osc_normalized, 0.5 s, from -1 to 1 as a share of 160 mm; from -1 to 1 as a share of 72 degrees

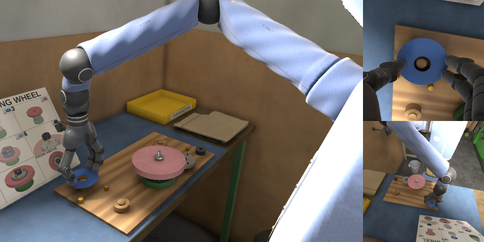R 772 82 67, 0 -1 -100, 23 -97 1, 71, tips 0 -46 177, 15 48 178, -15 45 179. Base. Camera 55 511 632, 56 -71 -42, -76 -64 7

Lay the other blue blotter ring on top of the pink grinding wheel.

[-0.288, -0.407, 0.392, -0.002, -0.002, -0.227, 0.26, 0.000, 0.000, 0.000, 0.000, 0.000, 0.000, 0.000, 0.000, 0.000, 0.000, 0.000, 0.000]
